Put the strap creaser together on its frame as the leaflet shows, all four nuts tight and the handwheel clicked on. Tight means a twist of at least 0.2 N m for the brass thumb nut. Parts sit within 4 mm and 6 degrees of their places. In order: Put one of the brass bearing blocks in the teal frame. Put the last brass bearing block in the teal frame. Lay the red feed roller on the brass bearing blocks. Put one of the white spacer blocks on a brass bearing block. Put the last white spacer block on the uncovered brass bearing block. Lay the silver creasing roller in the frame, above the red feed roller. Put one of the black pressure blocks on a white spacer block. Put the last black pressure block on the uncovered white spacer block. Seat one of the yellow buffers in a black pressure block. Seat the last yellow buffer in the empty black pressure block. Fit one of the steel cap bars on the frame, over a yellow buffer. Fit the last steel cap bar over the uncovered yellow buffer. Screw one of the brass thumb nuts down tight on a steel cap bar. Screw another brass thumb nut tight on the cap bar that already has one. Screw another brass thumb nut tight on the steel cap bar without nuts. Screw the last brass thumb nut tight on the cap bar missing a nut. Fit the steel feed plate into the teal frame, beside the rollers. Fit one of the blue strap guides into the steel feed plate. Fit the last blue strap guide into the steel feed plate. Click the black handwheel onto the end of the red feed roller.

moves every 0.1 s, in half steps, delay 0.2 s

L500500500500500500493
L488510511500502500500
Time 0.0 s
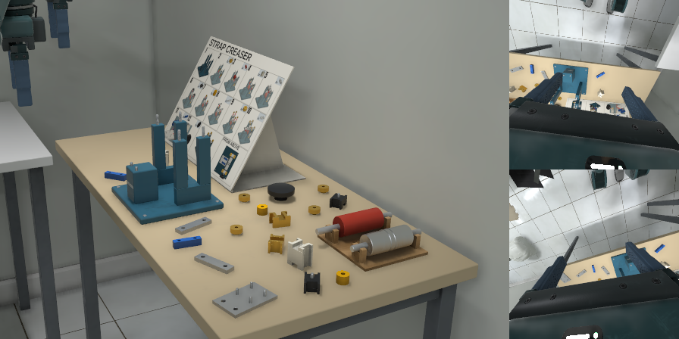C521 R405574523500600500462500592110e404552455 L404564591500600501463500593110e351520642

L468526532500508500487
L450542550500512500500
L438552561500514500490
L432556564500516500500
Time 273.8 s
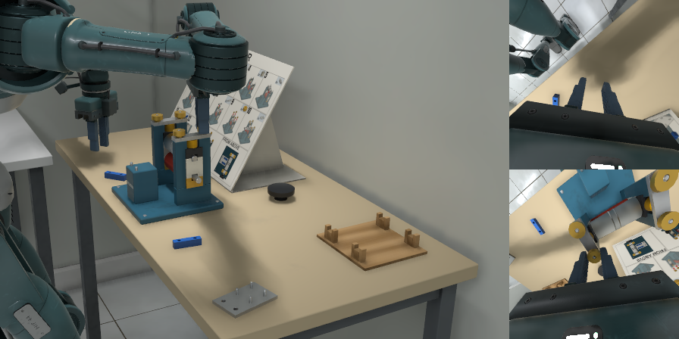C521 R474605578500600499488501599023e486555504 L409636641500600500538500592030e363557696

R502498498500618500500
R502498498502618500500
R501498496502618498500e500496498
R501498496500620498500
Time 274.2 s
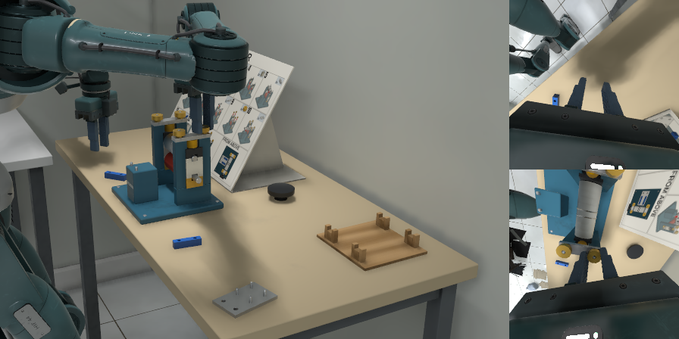C521 R474605579500600499569500573023e486556505 L409636641500600500538500592030e363557696

R501498496500618500500
R499498496500618500500
R499498496500620500500
R499498496500620500500
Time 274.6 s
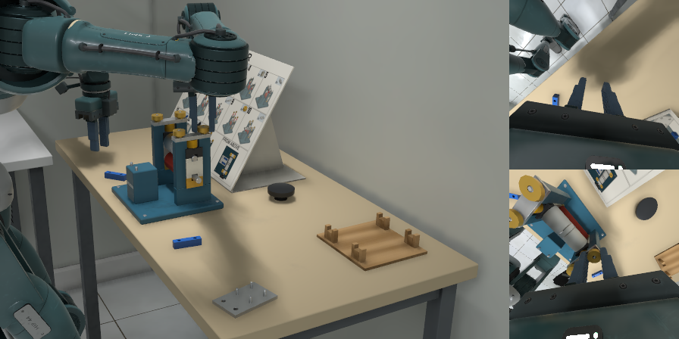C521 R474605579500600500600500495023e486556504 L409636641500600500538500592030e363558696

R499498496500620500500e500496500
R497498497500618500500
R497498497500620500500
R497498497500618500500
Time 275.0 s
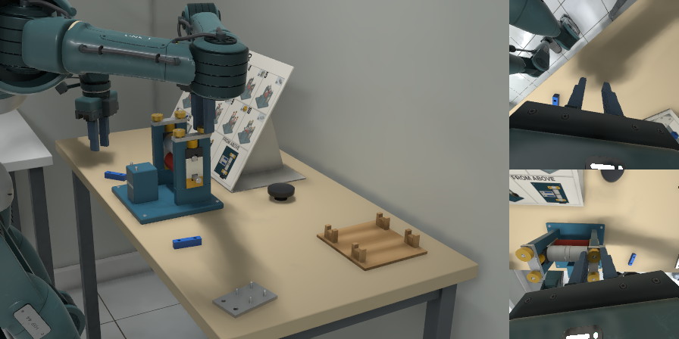C521 R475605579501600500551500414023e486556504 L409636641500600500538500592030e363557696

R497498497500614500500
R498498498500592500500
R498498498500568500500
R498498498500536500500
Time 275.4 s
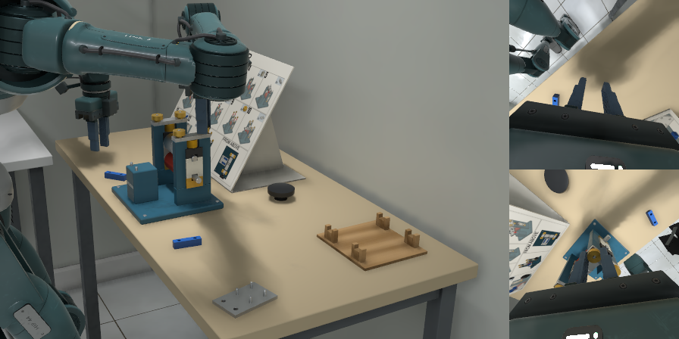C521 R475605578501600499479500402023e486558504 L409636641500600500538500592030e363558696

hold
hold
R498498498500450500514
R498498498500400500509
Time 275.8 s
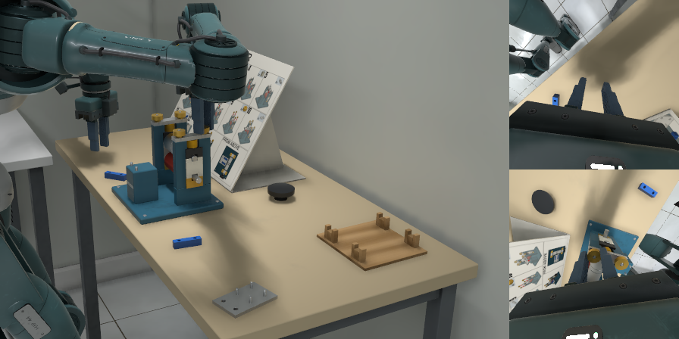C521 R475605578501600499449500414023e486558505 L409636641500600500538500592030e363558696

R498498498498380500500e502488498
R500500500498380500500
R500500502498380502500
R500500500500378502500
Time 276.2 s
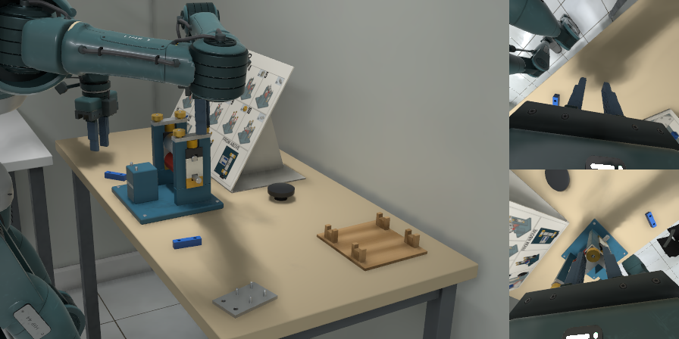C521 R474605578501600499503499400032e486557504 L409636641500600500538500592030e363558696

R500500500500378500500
R500500500500380500500
R500500500498378500500
R500500500498390500481
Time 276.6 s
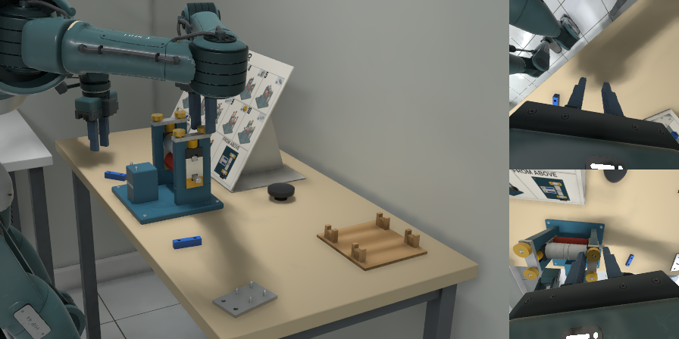C521 R474605578501600499586499448032e486556504 L409636641500600500538500592030e363558696

R500500500500452500500
R500500500500518500500
R500500500500550500500e501494496
R500500500500558500500
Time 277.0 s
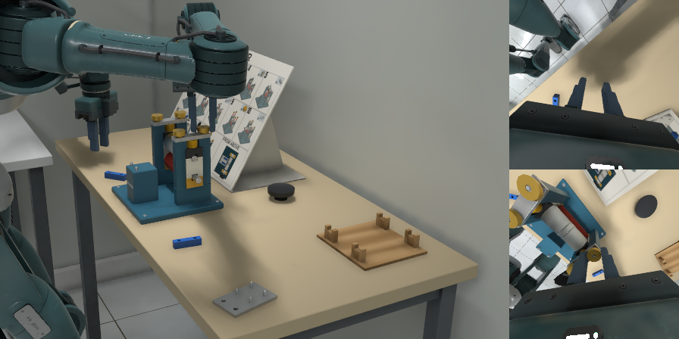C521 R474605578501600499600499500024e486557505 L409636641500600500538500592030e363558696

R500500500500558500500
R500500500502556500500
R500500500502558500500
R500500500500558500500
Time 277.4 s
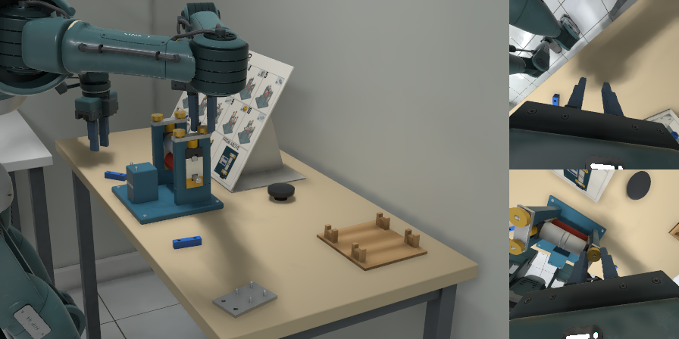C521 R474605578501600499592499460024e486556504 L409636641500600500538500592030e363558696

R500500500500558500500
R500500500500556500500
R500500498500544500500
R500500500500528500500
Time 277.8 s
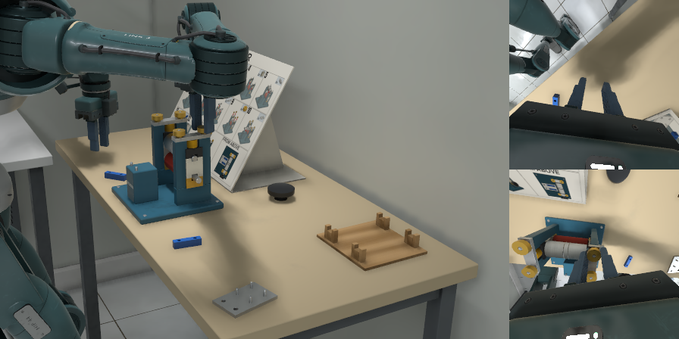C521 R474605578500600499571499430024e486557505 L409636641500600500538500592030e363558696

R502500500500520498500
R502500500500518498500
R502500500500520500500
R502500498500524500500
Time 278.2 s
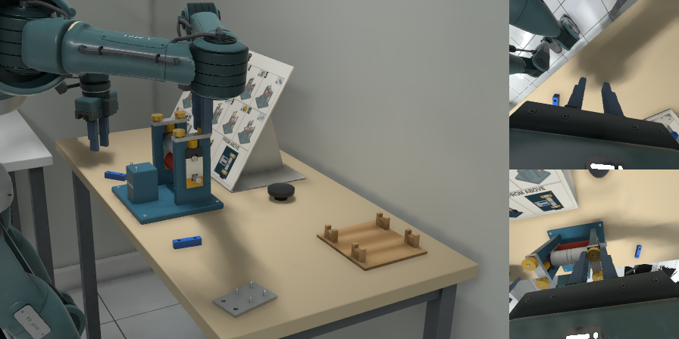C521 R474605578500600499552499415022e486557505 L409636641500600500538500592030e363558696

R500500500500496500500
hold
hold
hold
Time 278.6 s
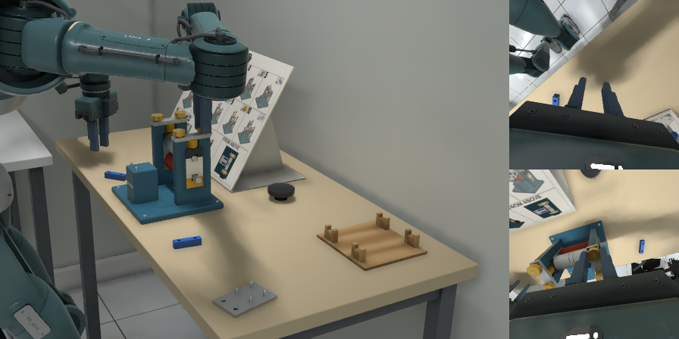C521 R474605578500600499547499412022e486557505 L409636641500600500538500592030e363558696

hold
R500500500500498500514
R500500500500498500511
hold
hold
